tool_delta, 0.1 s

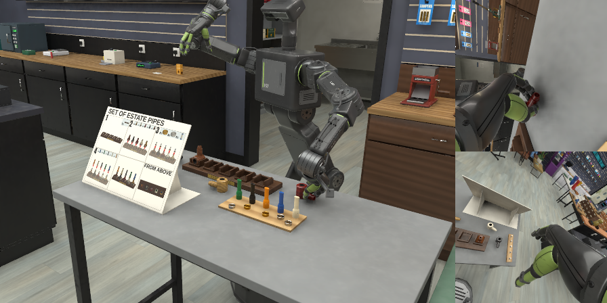R -123 194 1781, 0 100 0, -84 0 -54, 96, tips 15 -12 123, 21 106 124, 4 106 125, -13 107 122, -28 104 102. L 282 621 1302, -31 84 45, -83 0 -56, 15, tips 16 -33 123, 24 -62 125, 6 -63 125, -10 -41 61, -21 -40 55. Base. Camera 642, 0 34 94, 100 -1 0

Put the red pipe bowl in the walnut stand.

R500500500 L492500488501500501486t503477491i498513496m500513495r500500498l500500499 B500500500
